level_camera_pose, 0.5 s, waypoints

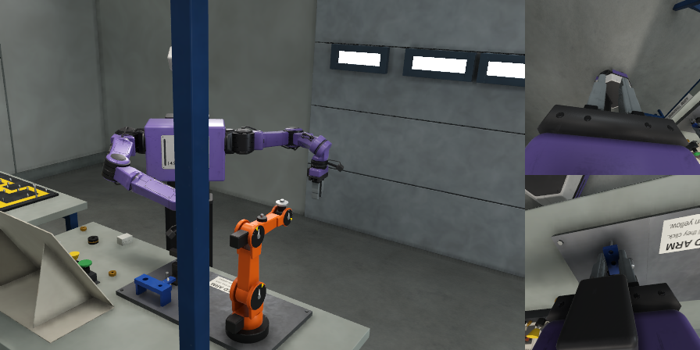R -237 860 1630, 0 100 0, 82 0 -57, 24. L 250 710 1953, -1 100 0, -49 -1 -87, 26. Base. Camera 925, 1 31 95, 100 -3 0
R441715657500600500582500443024 L563677738499600500451499413026 B500500500

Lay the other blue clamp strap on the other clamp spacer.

R440717657500600500582500443001
